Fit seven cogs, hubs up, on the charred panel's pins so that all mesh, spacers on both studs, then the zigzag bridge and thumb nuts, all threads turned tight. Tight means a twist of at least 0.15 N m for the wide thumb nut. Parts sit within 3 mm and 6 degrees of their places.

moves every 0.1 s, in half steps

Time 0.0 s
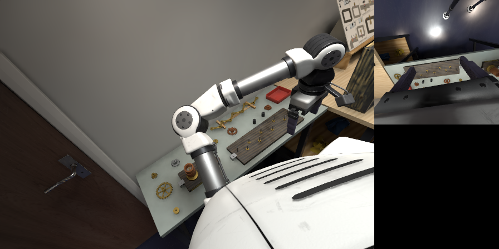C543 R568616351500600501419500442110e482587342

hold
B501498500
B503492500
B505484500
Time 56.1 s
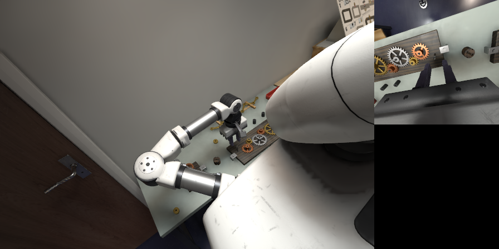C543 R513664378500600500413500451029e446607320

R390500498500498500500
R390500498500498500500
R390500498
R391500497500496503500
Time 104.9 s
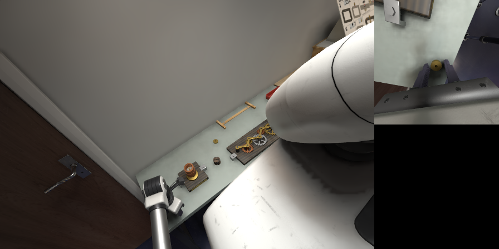C543 R442684315500600500586500449036e473627229

hold
hold
R500500500500500500463
hold
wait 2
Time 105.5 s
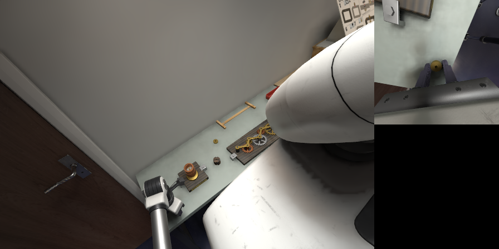C543 R442685315500600500586500449025e473628229

hold
hold
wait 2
R500482500500498500500
R500460500500496500500
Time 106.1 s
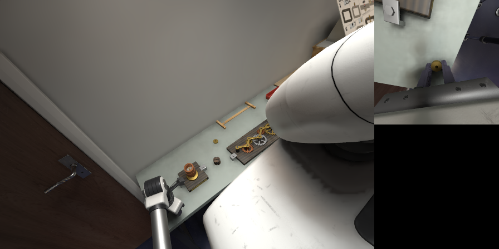C543 R442684315500600500586500450025e473627229

R504432505500490500500
R510414510500486500500
R529412524498482499500
R550426540500482497500
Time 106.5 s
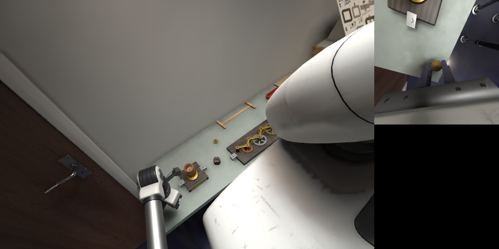C543 R444668317500600500591500458025e473618231

R570452557500482497500
R581474565501482498500
R588492570500482500500
R588498570500480500500
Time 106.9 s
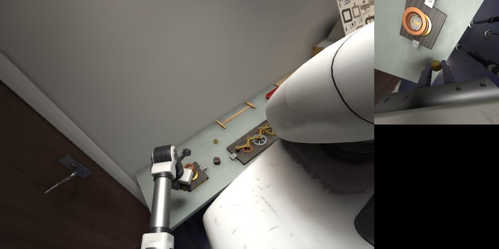C543 R460661329500600500595500470025e466610239

R588500572501480498500
R588500572501480498500
R588500572501482498500
R587500571501482498500e460460605
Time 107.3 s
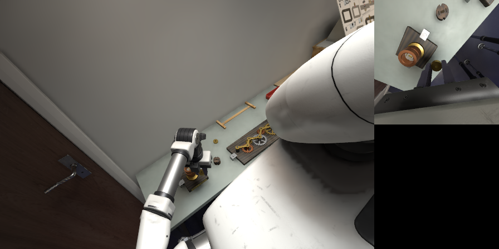C543 R478661344500600500599500483025e457600256

R587500571500482500500e452486619
R588500572500480500500e454496630
R588502572501482498500e461508640
R587502571501482498500e474504643
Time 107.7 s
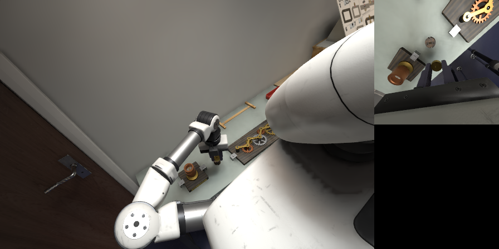C543 R495661359500600500600500496025e448598282

R588506570500482500500e482514649
R586510568500480500500e501504647
R578516563501482498500
R564520552501486498500e514506602
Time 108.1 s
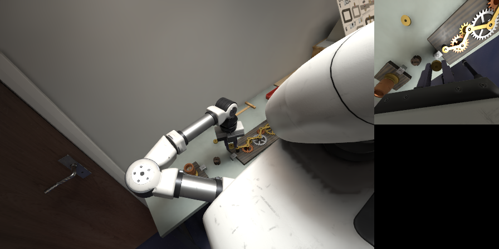C543 R513663373500600500600500509025e447598311

R539526531501490498500e503534570
R518526516e499536539
R504518505500498500500e498518513
R502508501
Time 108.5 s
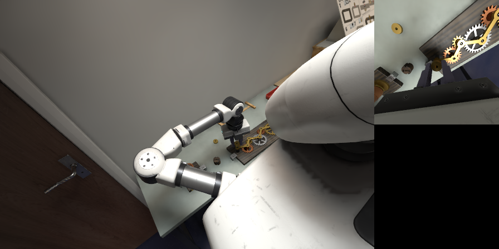C543 R518668378500600500599500514025e447603321

hold
hold
hold
R500502500
R500506497
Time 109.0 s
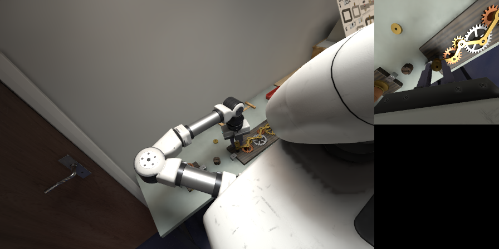C543 R518668378500600500599500514025e447603321

R500510497
R501510498
R500510500
R500510500
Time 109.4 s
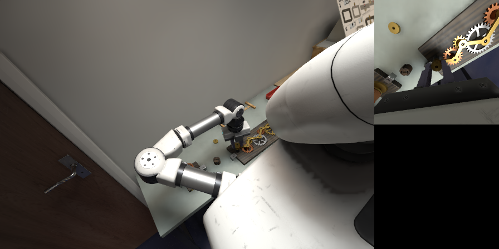C543 R518671377500600500599500514025e447604321

R500508500
hold
hold
R500502500500544500500
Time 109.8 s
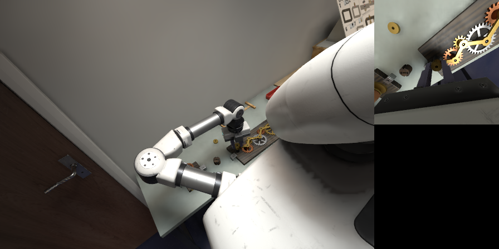C543 R518671377500600500599500512025e447604321

R500502500501588498500
R500502500501610498500
R500502500501612498500
R502502501501612498500
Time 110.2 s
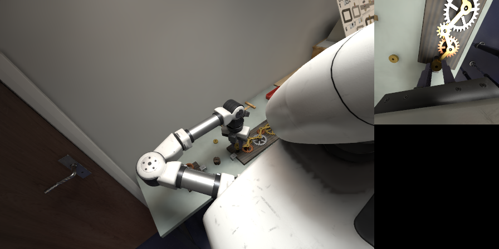C543 R518671377500600500581500441025e446610322

R503502500501612498500
R503502500501612498500
R503502500501614498500
R503502500503614500500
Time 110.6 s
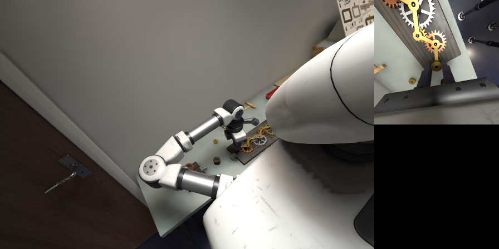C543 R518671377500600500516500401025e445617323

R503502500503614500500e500540510
R503500500500614500500
R503500500500612500500
R502500497501612498500
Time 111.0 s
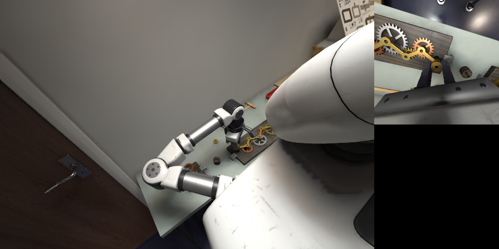C543 R518671378500600500442500419025e444623325

R502500497501614498500
R502500497500614500500
R502500497500612500500e502492501
R502500497500612500500e500486497
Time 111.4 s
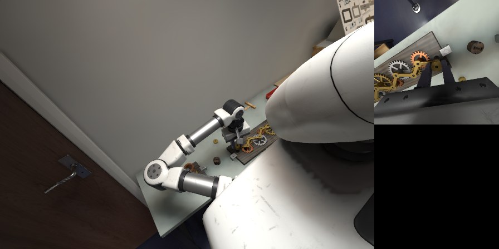C543 R518671378500600501401500483025e444626325

R502500497500614500500
R501500498500614500500
R501500498500608500510
R501500498500576500508
